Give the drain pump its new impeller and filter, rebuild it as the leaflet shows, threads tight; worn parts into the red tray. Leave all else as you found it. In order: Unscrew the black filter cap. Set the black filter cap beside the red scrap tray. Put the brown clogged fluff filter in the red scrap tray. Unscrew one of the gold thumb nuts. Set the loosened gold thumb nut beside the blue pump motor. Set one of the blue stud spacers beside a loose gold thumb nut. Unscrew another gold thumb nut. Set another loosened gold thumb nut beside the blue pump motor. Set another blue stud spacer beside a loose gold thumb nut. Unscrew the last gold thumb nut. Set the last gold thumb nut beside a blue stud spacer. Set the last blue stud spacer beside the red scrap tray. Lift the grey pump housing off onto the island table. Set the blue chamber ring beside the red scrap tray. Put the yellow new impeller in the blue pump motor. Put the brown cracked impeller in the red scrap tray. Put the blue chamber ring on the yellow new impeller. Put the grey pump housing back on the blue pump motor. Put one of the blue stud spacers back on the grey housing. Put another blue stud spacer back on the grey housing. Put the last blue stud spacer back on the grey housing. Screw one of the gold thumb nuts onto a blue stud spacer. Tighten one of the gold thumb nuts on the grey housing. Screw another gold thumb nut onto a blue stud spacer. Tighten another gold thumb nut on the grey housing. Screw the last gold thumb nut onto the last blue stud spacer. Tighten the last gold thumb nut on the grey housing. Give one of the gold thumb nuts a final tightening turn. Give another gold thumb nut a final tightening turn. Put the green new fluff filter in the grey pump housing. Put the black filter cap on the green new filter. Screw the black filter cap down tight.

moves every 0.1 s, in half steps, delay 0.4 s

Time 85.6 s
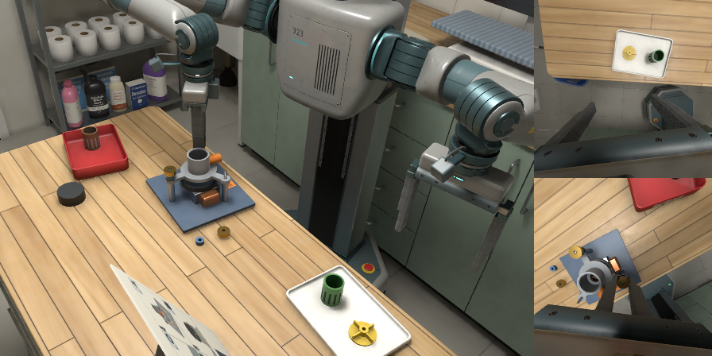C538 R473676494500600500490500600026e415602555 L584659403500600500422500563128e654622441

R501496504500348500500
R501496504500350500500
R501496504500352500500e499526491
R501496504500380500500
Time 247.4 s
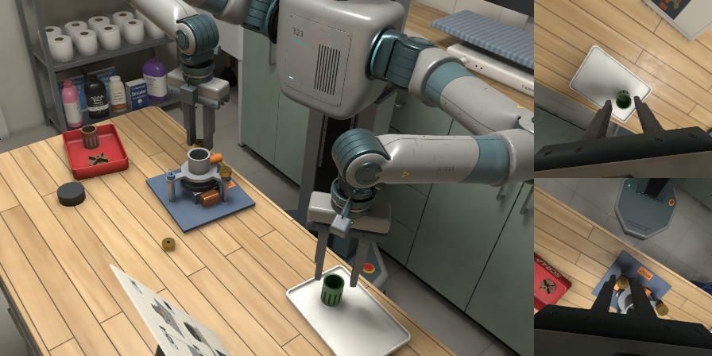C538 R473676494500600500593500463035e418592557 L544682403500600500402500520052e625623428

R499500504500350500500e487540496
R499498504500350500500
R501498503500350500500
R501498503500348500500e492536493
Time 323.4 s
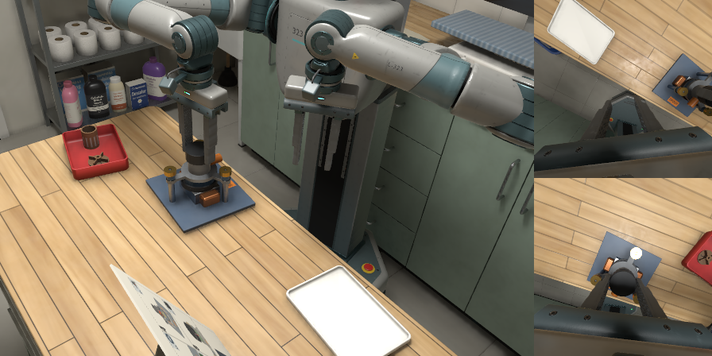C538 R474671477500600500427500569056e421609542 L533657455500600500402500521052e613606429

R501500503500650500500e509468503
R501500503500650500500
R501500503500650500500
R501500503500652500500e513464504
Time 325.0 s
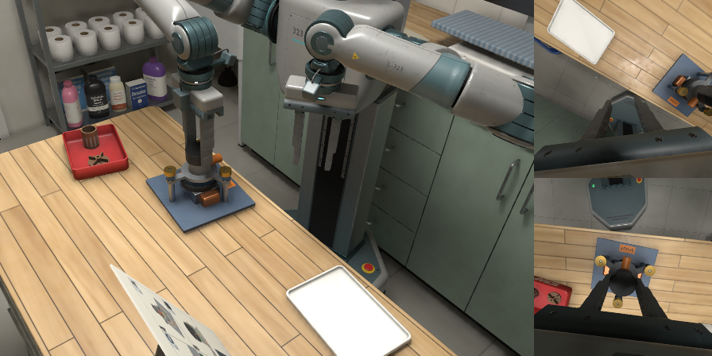C538 R474671477500600500550500413056e430584547 L534657455500600500402500521052e613606429

hold
R499500504499508502515
hold
hold
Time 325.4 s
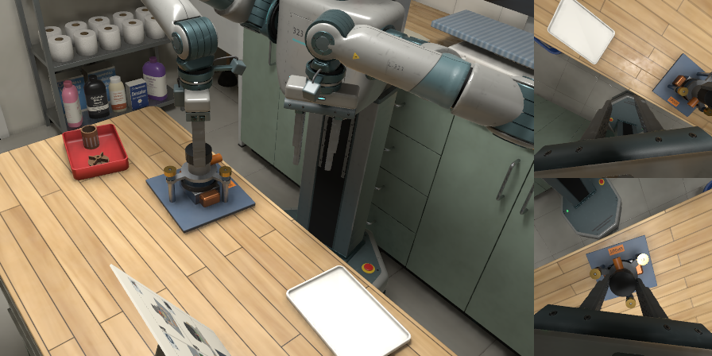C538 R474671477500600500513500401057e432581547 L534657455500600500402500521052e613606429

hold
hold
R499486502
R499468502
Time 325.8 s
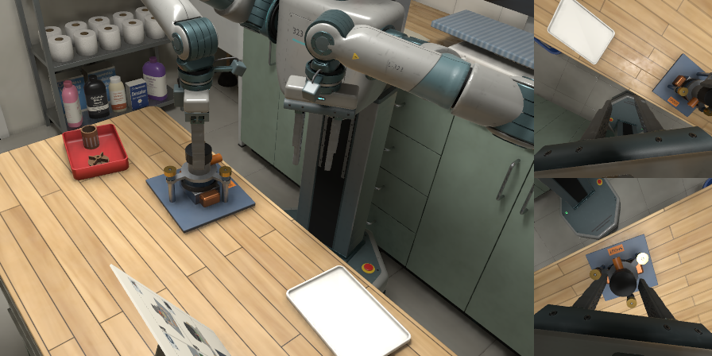C538 R474671477500600500510500400072e432581547 L534657455500600500402500521052e613606429

R497446509
R492430525
R477428556
R459436592
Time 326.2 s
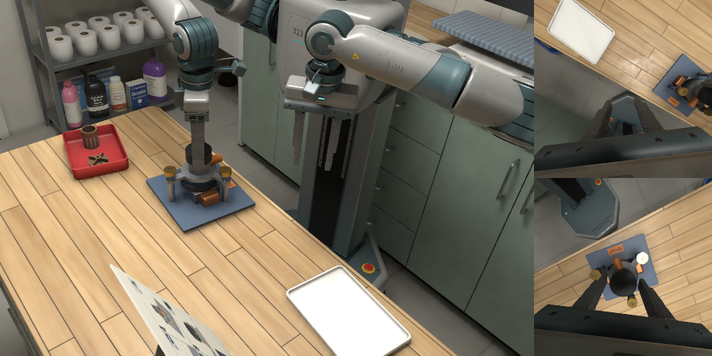C538 R474671477500600500509500400072e432580547 L534657455500600500402500521052e613606429

R445452621e448474620
R438466637e441484634
R439480638501500498500e443496635
R441490632
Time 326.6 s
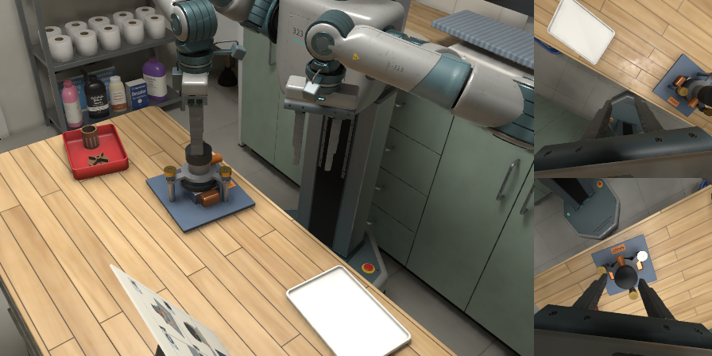C538 R473661480500600500509500400072e432576552 L534657454500600500402500521052e613606429

R450500612
R462506589
R476510559
R485512537
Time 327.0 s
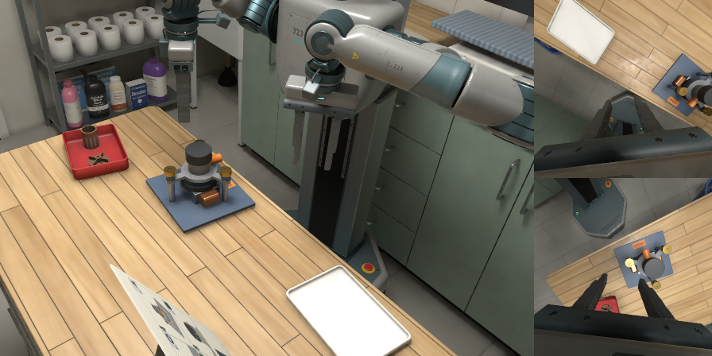C538 R464655500500600499509499400072e423572573 L533657455500600500402500521052e613605429

R494510519
R497506509
hold
hold
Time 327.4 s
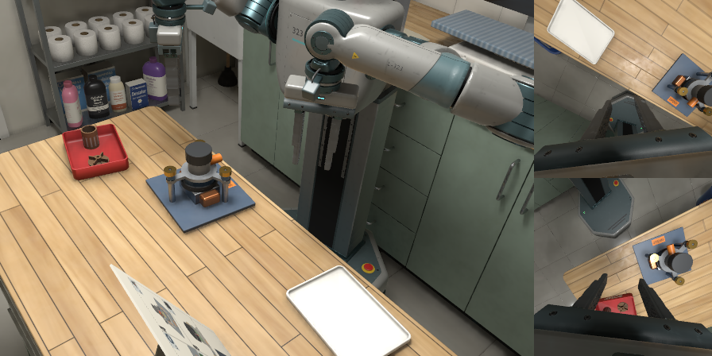C538 R457655515500600499509499400072e416575590 L533657455500600500402500521052e613606429

hold
hold
hold
R502498501
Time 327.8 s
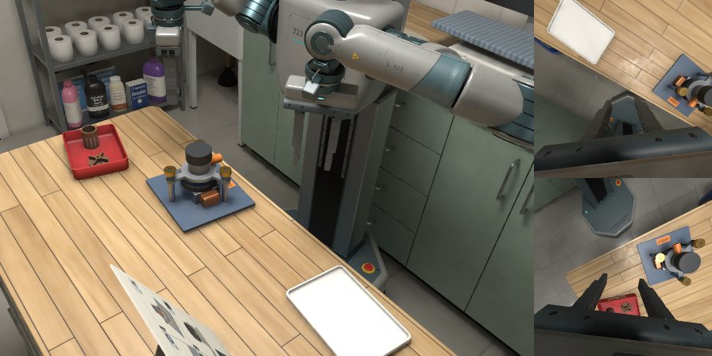C538 R456657518500600500509500400072e415576591 L533657455500600500402500521052e613606429

hold
hold
hold
hold
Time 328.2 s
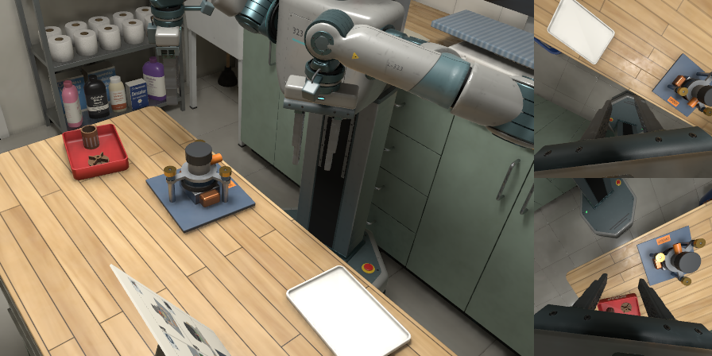C538 R456657518500600500509500400072e415576591 L533657455500600500402500521052e613606429

hold
hold
hold
hold
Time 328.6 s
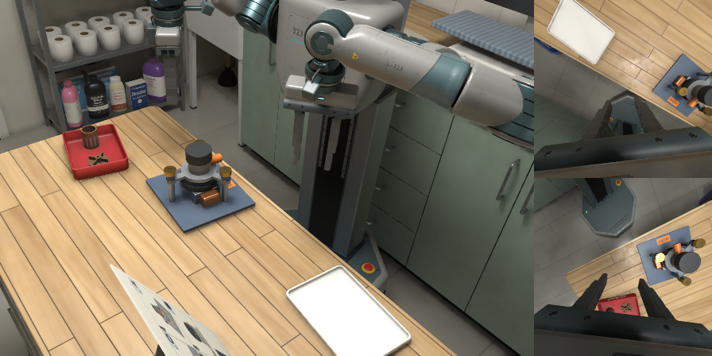C538 R456657518500600500509500400072e415576591 L533657455500600500402500521052e613606429

done
